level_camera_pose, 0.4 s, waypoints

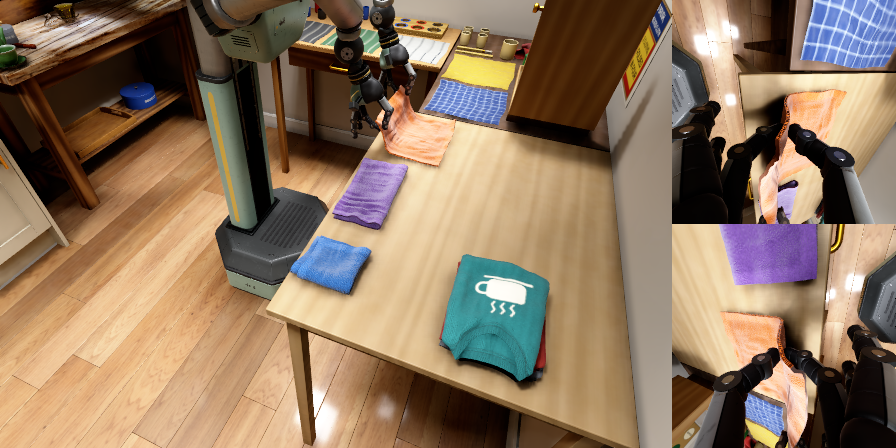R 132 622 1047, 41 91 -6, -84 41 36, 0, tips 0 -12 145, 23 78 145, 0 6 148, -23 78 145. L 222 619 1252, 35 90 -25, 83 -42 -36, 0, tips 0 12 146, 23 -78 145, 0 -6 148, -23 -78 145. Base. Camera 1508, 0 70 72, 100 -1 0
R533655512541591494416541536000t500500500i500500500m500500500r500500500 L556655563535590475583458464000t500500500i500500500m500500500r500500500 B500500500

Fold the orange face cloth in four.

R541653508527596501411524538000t500525487m500463475r500499500 L564652560519596481589474461000t500475487m500538474r500501501
